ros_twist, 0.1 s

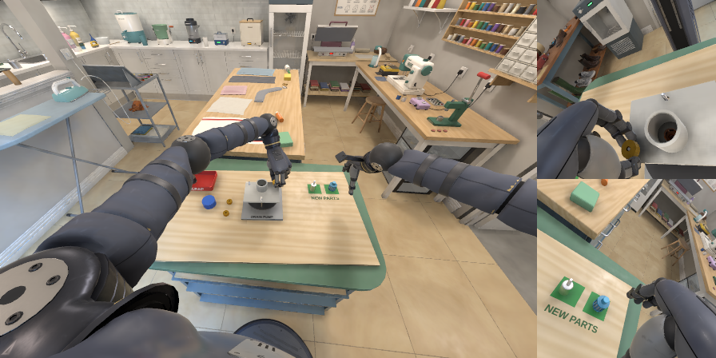R 670 -73 168, 0 0 -100, 97 24 0, 96, tips 15 -12 123, 21 106 124, 4 106 125, -13 107 122, -28 104 102. L 590 189 134, 0 0 -100, 66 75 0, 18, tips 15 -30 124, 24 -64 125, 7 -63 125, -10 -40 66, -22 -39 59. Base. Head 22 46. Camera 125 30 652, 65 26 -72, 38 -93 0

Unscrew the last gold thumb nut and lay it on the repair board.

right_twist: {linear: {x: 0.000, y: 0.000, z: 0.000}, angular: {x: 0.00, y: 0.00, z: 0.00}}
right_gripper: {position: 0.096}
right_thumb: {thumb_x: 0.000, thumb_y: 0.000, thumb_z: 0.000}
right_index: {index_x: 0.000, index_y: 0.000, index_z: 0.000}
right_middle: {middle_x: 0.000, middle_y: 0.000, middle_z: 0.000}
right_ring: {ring_x: 0.000, ring_y: 0.000, ring_z: 0.000}
right_little: {little_x: 0.000, little_y: 0.000, little_z: 0.000}
left_twist: {linear: {x: 0.003, y: 0.000, z: 0.000}, angular: {x: 0.01, y: -0.01, z: 1.36}}
left_gripper: {position: 0.001}
left_thumb: {thumb_x: 0.000, thumb_y: -0.018, thumb_z: -0.012}
left_index: {index_x: -0.005, index_y: 0.017, index_z: -0.002}
left_middle: {middle_x: 0.000, middle_y: 0.012, middle_z: -0.002}
left_ring: {ring_x: 0.000, ring_y: 0.000, ring_z: 0.000}
left_little: {little_x: 0.000, little_y: 0.000, little_z: 0.000}
cmd_vel: {linear: {x: 0.000, y: 0.000}, angular: {z: 0.00}}
head: {pan: 0.00, tilt: 0.00}
